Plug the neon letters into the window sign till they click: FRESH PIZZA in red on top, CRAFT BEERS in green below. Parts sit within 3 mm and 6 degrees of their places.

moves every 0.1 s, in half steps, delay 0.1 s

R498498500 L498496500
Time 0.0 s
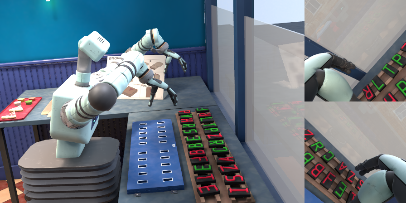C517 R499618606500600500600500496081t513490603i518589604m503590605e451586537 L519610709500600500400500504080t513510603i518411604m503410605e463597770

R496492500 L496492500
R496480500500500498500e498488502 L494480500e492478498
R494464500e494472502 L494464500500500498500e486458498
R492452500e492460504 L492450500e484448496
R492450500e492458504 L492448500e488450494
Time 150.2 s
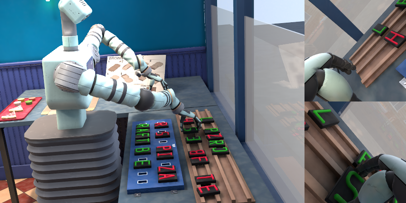C517 R531677680500600500600500506067t513502605i518582606m503582605e480614611 L495649755501600500400501498080t513509604i518413605m503411605e417562780

R465460435
R452474407500502500500
R444488391e502508384
R440496387500502502500e492504386
R440500387e482504388
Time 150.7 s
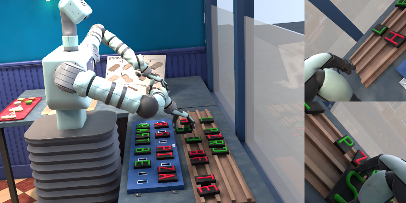C517 R520670658501600501600499505067t513502605i517582606m503582605e484614587 L495649754501600500400501498080t513509604i518413605m503411605e417562780

R440500389e474502392
R440500389500502502500e468496393
R440500389e460490395
R440500387498502502500e452484397
R440500387e444478401
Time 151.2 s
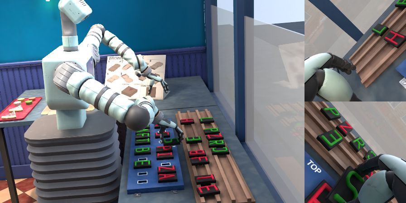C517 R504670629501600501600499504067t513502605i517582606m503582605e476613556 L495649754501600500400501498080t513509604i518413605m503411605e417562780

R440500389e436470403
R440500389500502502500e428460405
R440500389e420450411
R440500389498502500500e415440419
R442502389498502500500e411432430
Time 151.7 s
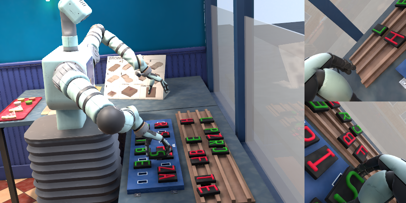C517 R488670599500600501600499503067t513502605i517582606m503582605e457604529 L495649754501600500400501498080t513509604i518413605m503411605e417562780

R442506393e409428442
R448510403500502502500
R457512419
R471512447t501542491m501483499
R484510472
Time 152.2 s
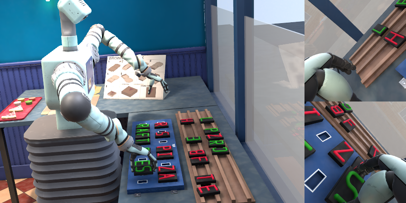C517 R475673573500600501600500502067t513502605i517582606m503582605e434586515 L495649754501600500400501498080t513509604i518413605m503411605e417563781

hold
R498498498
hold
R498498500
hold
R498506500500502500500
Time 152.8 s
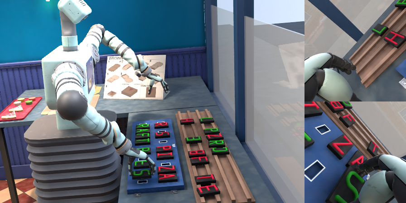C517 R474674571500600501600500501067t511502605i518581606m504582605e432584515 L495649754501600500400501498080t513509604i518413605m503411605e417563781

R498514502t504542492
R498516502498502498500
R498514500
R498512500
R498510500
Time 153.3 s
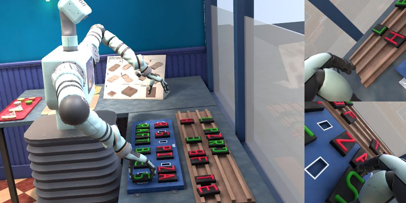C517 R474678571501600500600499500067t511502605i518581606m504582605e432588515 L495649754501600500400501498080t513509604i518413605m503411605e417563781

R498510498t505543492m500483499
R498510498
R498510500
R498516500
R498518500
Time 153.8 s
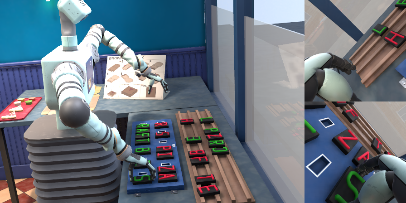C517 R474681571501600499600499500067t512502605i517581606m503582605e433590515 L495649754501600500400501498080t513509604i518413605m503411605e417563781

R498518500t504544491i500471499m501484499
R498518498
hold
hold
R498508500t503533496i500478501m500488500
R498500500500500500500t501512500i500493501m500496500
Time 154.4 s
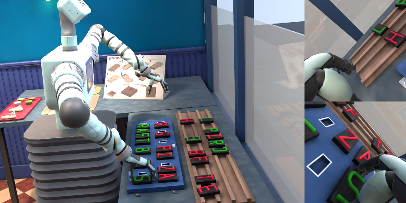C517 R474681571502600499600498500067t511502605i517581606m503582605e433591515 L495649755501600500400501498080t513509604i518413605m503411605e417563781

R498496500t500499500i500501500m500501500
R498492500t500499500i500501500
R498484500t500499500i500502500m500502500
R500474500t500499500i500502500m500502500
R510464494t500494500i500504499m500505500
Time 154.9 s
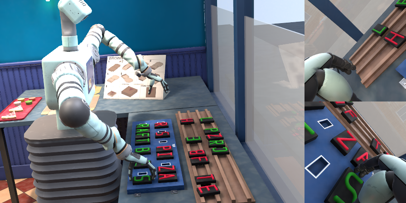C517 R474679571501600499600499500073t511499604i518584605m503584605e432590515 L495649754501600500400501498080t513509604i518413605m503411605e417563781

R528460484500498498500t501492499i500504499m500505500
R559468471500494500500m500503500e508456500
R587480459500492502500i500501500e518462502
R603486454500492500500t501499500e524478506
R605492452500490500500e530488509
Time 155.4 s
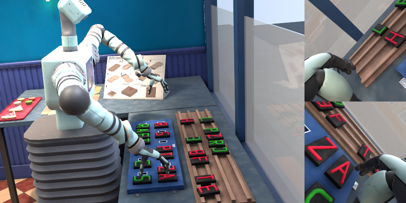C517 R489672564501600499600499504081t512491603i518589604m503589605e434581515 L495649754501600500400501498080t513509604i518413605m503411605e417563781

R603494452500490500500e538496513
R603496452500492500500e544498515
R603498452500492500500
R601502454500492500500
R591506458500492500500
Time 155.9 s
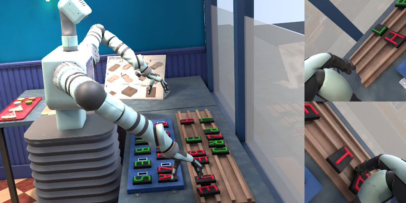C517 R518671551500600500599500513081t513491604i518588605m503589605e445579519 L495649754501600500400501498080t513509604i518413605m503411605e417563780

R575508465500492498500
R550506477
R526502486
R508500494
R498498498498500500500
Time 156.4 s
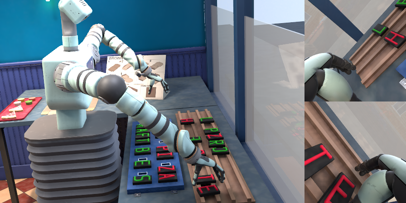C517 R534673544501600501599499517081t513491604i518588605m503589605e460578527 L495649754501600500400501498080t513509604i518413605m503411605e417562780

hold
hold
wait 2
R498498502
R498498504
hold
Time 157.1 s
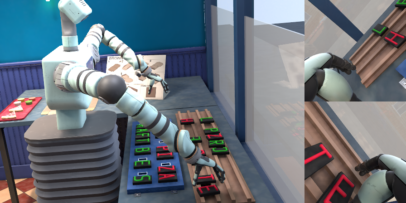C517 R534674544500600500599500517081t513491604i518588605m503589605e460578528 L495649754501600500400501498080t513509604i518413605m503411605e417562780

hold
hold
R496510498
R496522498
R498524498
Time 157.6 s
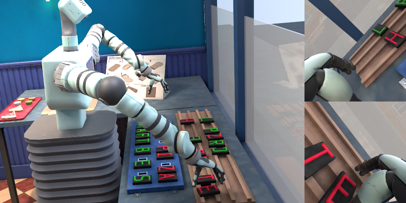C517 R533676544500600500599500517081t513491604i518588605m503589605e460579528 L495649754501600500400501498080t513509604i518413605m503411605e417562780

R498520498
R498514500
R498506500
hold
hold
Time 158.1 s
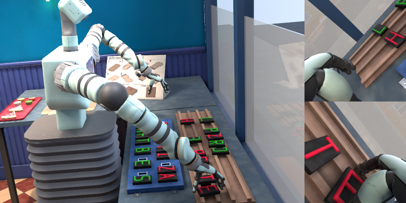C517 R533680544500600500599500517081t513491604i518588605m503589605e461584528 L495649754501600500400501498080t513509604i518413605m503411605e417562780

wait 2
R500500500t500505501i500495501m500494501
R500504500t500511501i500489501m500488501
Rt500512500i500488500m500488500
Rt500506500i500495500m500499500
R498496500t500515502i500494502m500499500
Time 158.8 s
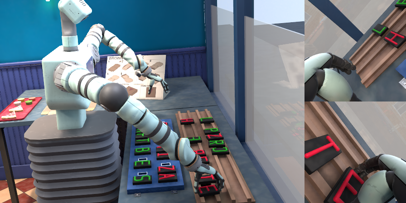C517 R534681544500600500599500517070t513497604i518579605m503580605e461585528 L495649754501600500400501498080t513509604i518413605m503411605e417562780

R498492500t501532500i499482502m501493500
R498482500t502544495i499472500m501486499
R496470504t503542495i499471499
R492458516t503542493i499469498m500484498
R485452534m500484499e486472490
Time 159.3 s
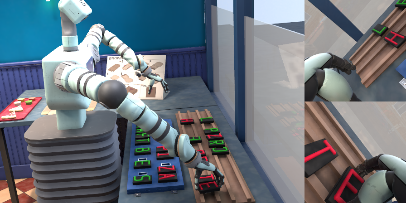C517 R533677545500600500599500517068t512501605i517581606m504581605e460582528 L495649754501600500400501498080t513509604i518413605m503411605e417562780

R475462566500502502500i499470498
R464474593500504502500
R460486607500506500500
R458494611
R458496613502504500500
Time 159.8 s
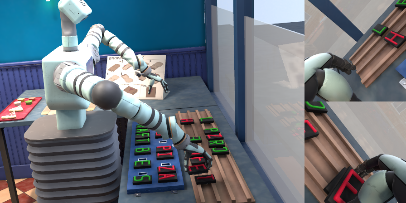C517 R526670567500600499599500514067t513500605i517580606m503581605e456581525 L495649754501600500400501498080t513509604i518413605m503411605e417562780

R460498613502506500500e534532527
R458498613500506500500e543534537
R458496613500504500500e547538545
R458498613500504500500e549542553
R458498611500504500500e551544563
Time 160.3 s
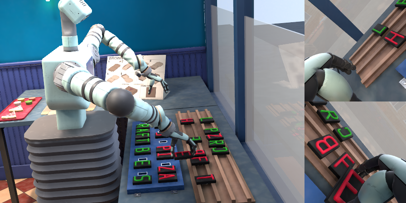C517 R515670599500600500600500509067t513500605i517580606m503581605e465591533 L495649754501600500400501498080t513509604i518413605m503411605e417563780

R458498611500504500500e551546573
R458498611502506500500e549548583
R458498611e542548591
R460500607500504500500e536546599
R462500597500504500500e526540596
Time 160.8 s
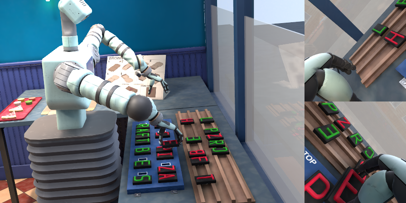C517 R504670630500600500600500505067t513500605i517580606m503581605e479603553 L495649754501600500400501498080t513509604i518413605m503411605e417562780

R469500581500504500500e517534582
R479500552e509522556
R488502524
R494500506
hold
